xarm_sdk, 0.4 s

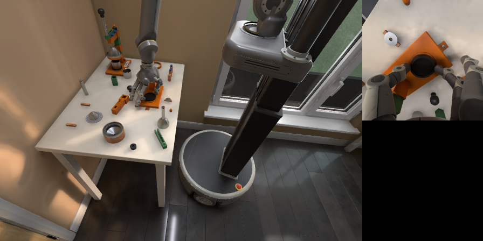R 499 106 803, 1 1 -100, 48 88 1, 60, tips 0 -43 176, 30 100 174, 0 41 178, -30 100 173. Base. Camera 113 766 1426, 18 -65 -74, -93 -35 8
arm.set_servo_cartesian([499.3, 106.1, 802.6, 179.5, 0.2, 151.1])
arm.set_gripper_position(336)
arm.move_thumb(0.0, -42.7, 175.7)
arm.move_index(30.3, 99.7, 174.0)
arm.move_middle(0.0, 40.8, 177.8)
arm.move_ring(-30.3, 100.0, 173.5)
base.move(0.0, 0.0, 0.0)

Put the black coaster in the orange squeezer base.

arm.set_servo_cartesian([499.1, 105.8, 802.8, 179.5, 0.2, 151.1])
arm.set_gripper_position(358)
arm.move_thumb(0.0, -45.3, 175.9)
arm.move_middle(0.0, 43.0, 177.8)
arm.move_ring(-30.3, 100.1, 173.3)
base.move(0.3, 0.0, 0.0)
